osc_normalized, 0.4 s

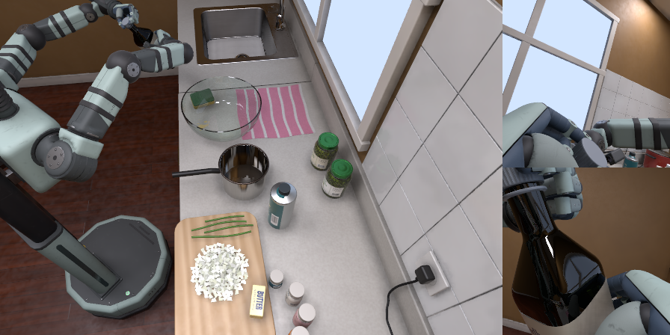R 617 68 233, -16 73 -67, 78 51 37, 64, tips 13 4 104, 17 81 106, 3 79 106, -11 78 103. L 547 77 349, -62 -76 -20, -65 64 -41, 11, tips 14 -21 104, 14 -48 104, 5 -40 54, -8 -34 51. Camera -43 -899 965, 47 34 -81, 60 -80 1

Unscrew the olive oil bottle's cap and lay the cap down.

[-0.004, -0.011, 0.003, 0.178, -0.049, -0.372, -0.20, 0.000, 0.000, 0.000, 0.000, 0.000, 0.000, 0.000, 0.000, 0.000, 0.000, 0.000, 0.000, 0.004, 0.000, 0.005, -0.189, 0.043, 0.382, 1.00, 0.000, 0.000, 0.000, 0.000, 0.000, 0.000, 0.000, 0.002, -0.010, 0.000, -0.003, -0.009]
